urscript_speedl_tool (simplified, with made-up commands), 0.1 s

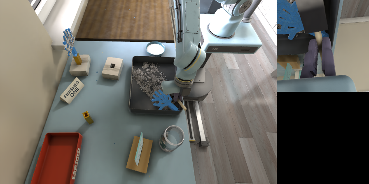R 176 549 298, 3 97 -24, 99 0 13, 9. Base. Camera 614, 1 86 51, 100 -1 0

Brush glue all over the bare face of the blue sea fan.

speedl(in_tool([-0.025, -0.006, 0.008, 0.02, -0.07, 0.17]), a=5)
rq_move(255)
set_base([0.000, 0.000, 0.00])
